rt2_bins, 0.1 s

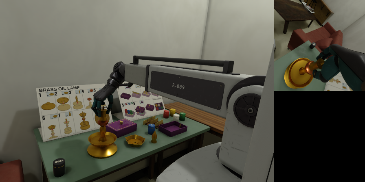R 653 132 200, 6 0 -100, -26 97 -1, 36, tips 15 22 122, 24 72 123, 6 74 123, -9 32 78, -18 32 70. Base. Camera -84 381 493, 84 -49 -22, -49 -87 6

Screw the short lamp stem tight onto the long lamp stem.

0 128 128 128 127 128 165 162 128 129 128 128 126 128 129 126 128 128 128 128 128 128 128 128 128 128
